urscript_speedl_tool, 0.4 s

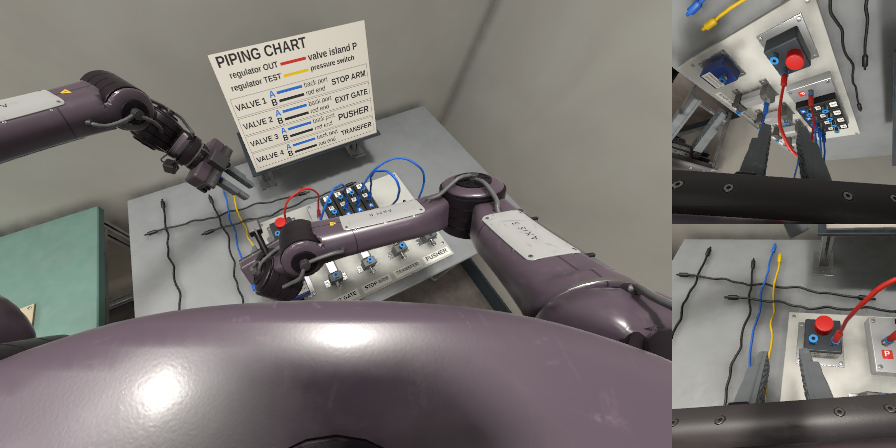R -179 557 232, -40 70 59, 83 0 56, 30. L -224 494 358, 58 81 -10, 15 2 99, 26. Base. Head 0 62. Camera 1566, 0 88 47, 100 0 0

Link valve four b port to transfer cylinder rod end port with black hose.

speedl(in_tool([-0.006, -0.042, -0.002, 0.22, 0.00, -0.21]), a=5) # right
rq_move(174) # right
speedl(in_tool([0.058, -0.010, -0.067, 0.01, 0.71, -0.19]), a=5) # left
rq_move(188) # left
set_base([0.000, 0.000, 0.000])
set_head([0.00, 0.00])
